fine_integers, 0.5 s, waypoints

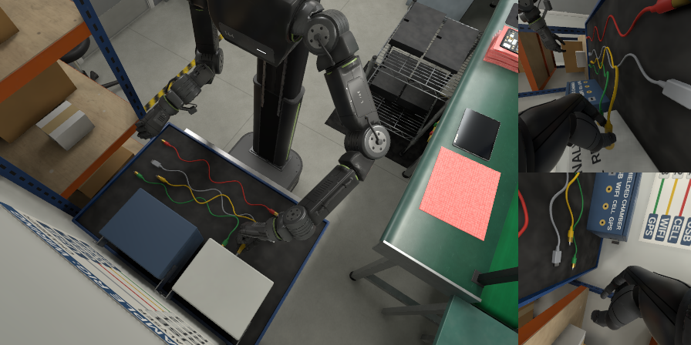R 472 -158 134, 35 -74 -57, 91 42 0, 13, tips 13 22 105, 13 57 106, 5 37 63, -8 34 56, -18 33 50. L 578 305 59, 74 -4 -67, 5 100 0, 2, tips 13 -29 105, 13 -49 106, 6 -38 53, -9 -36 47, -18 -35 42. Base. Camera 718 435 958, -37 -23 -90, -57 82 3
47161,-15818,13436,12138,18997,-6298,1258,1279,2165,10466,1251,5693,10567,521,3672,6255,-842,3405,5555,-1810,3283,5031,57828,30515,5931,611,23001,-216,190,1336,-2912,10466,1306,-4898,10634,574,-3826,5260,-860,-3569,4711,-1831,-3507,4241,0,0,0

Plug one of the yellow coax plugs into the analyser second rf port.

47166,-15820,13432,12136,19009,-6310,1262,1288,2166,10467,1205,5730,10546,580,3675,6269,-845,3418,5550,-1819,3230,4962,58560,30576,6000,612,22996,-197,0,1447,-4279,10030,1521,-3500,10138,573,-3829,5255,-890,-3504,4700,-1778,-3428,4294,8,7,4
